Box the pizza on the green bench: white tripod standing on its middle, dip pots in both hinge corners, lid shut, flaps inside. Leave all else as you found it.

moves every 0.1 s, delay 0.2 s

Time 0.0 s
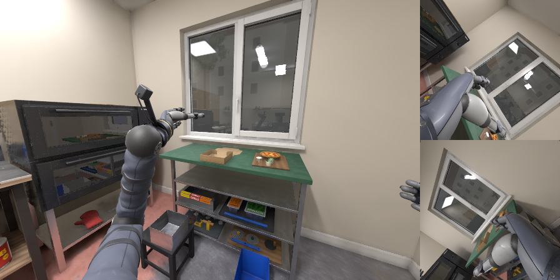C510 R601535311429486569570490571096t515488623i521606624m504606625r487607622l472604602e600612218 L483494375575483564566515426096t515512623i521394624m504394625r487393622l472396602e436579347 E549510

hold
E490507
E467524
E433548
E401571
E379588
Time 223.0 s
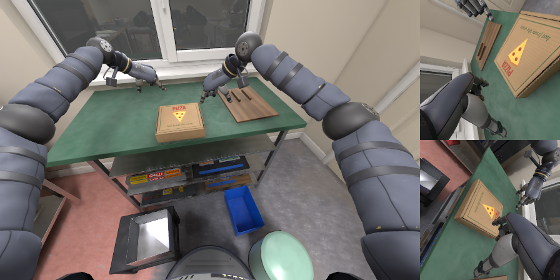C546 R505570380510594533401509505071t515488623i515605624m506543575r490540566l479539559e581548317 L434572408491588546402500481070t515512623i515398625m506456574r490460566l478461560e402544308 E500546

hold
hold
hold
hold
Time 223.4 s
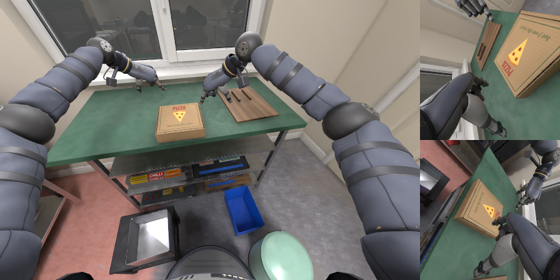C546 R505570380510594533401509505071t515488623i515605624m506543575r490540566l479539559e581548317 L434572408491588546402500481070t515512623i515398625m506456574r490460566l478461560e402544308 E500546

hold
hold
hold
hold
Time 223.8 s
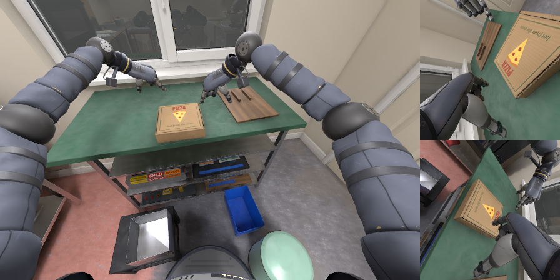C546 R505570380510594533401509505071t515488623i515605624m506543575r490540566l479539559e581548317 L434572408491588546402500481070t515512623i515398625m506456574r490460566l478461560e402544308 E500546

hold
hold
hold
hold
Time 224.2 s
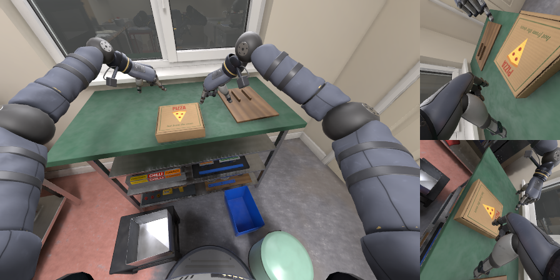C546 R505570380510594533401509505071t515488623i515605624m506543575r490540566l479539559e581548317 L434572408491588546402500481070t515512623i515398625m506456574r490460566l478461560e402544308 E500546

hold
hold
hold
hold
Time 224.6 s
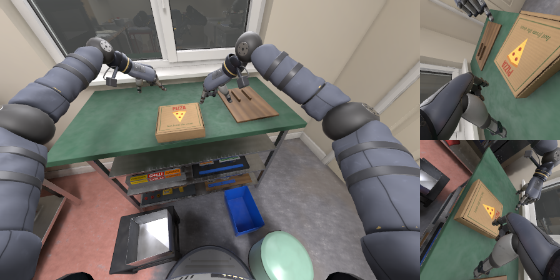C546 R505570380510594533401509505071t515488623i515605624m506543575r490540566l479539559e581548317 L434572408491588546402500481070t515512623i515398625m506456574r490460566l478461560e402544308 E500546

hold
hold
hold
hold
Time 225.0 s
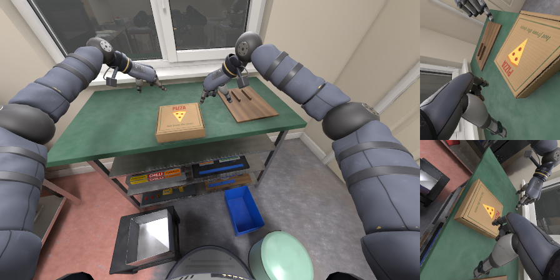C546 R505570380510594533401509505071t515488623i515605624m506543575r490540566l479539559e581548317 L434572408491588546402500481070t515512623i515398625m506456574r490460566l478461560e402544308 E500546

hold
hold
hold
hold
